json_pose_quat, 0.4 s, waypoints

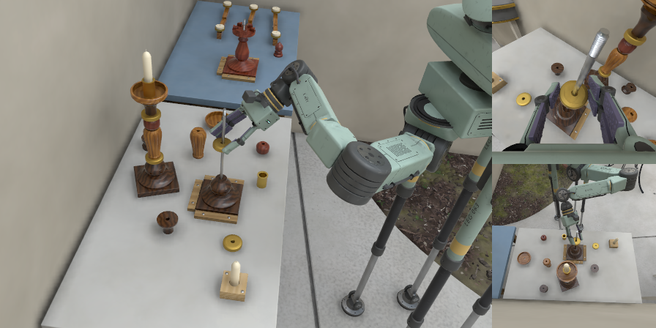R 701 -145 226, 76 10 -64, 26 -95 16, 49. Camera 893 771 978, -20 -72 -66, -98 21 7
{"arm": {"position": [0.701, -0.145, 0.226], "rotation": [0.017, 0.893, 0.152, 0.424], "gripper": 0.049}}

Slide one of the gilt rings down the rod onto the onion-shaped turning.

{"arm": {"position": [0.700, -0.145, 0.138], "rotation": [0.018, 0.893, 0.152, 0.422], "gripper": 0.040}}
